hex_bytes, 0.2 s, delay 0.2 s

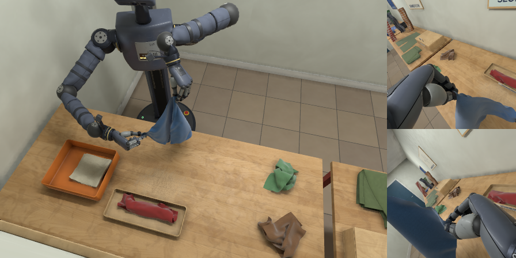R -243 963 572, 91 17 37, 38 -1 -93, 0, tips 15 39 125, 17 53 126, 6 45 63, -10 43 56, -22 42 51. L -79 779 639, -21 95 -25, -76 1 64, 0, tips 15 -44 125, 21 -54 126, 4 -49 126, -13 -47 121, -28 -48 110. Base. Camera 1219, -1 85 53, 100 1 0

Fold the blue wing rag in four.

85D74179D8196E0817FFE8008008008008008008008008008008008008008008007B38088177B87FF8D1FFF800800800800800800800800800800800800800800800800800800
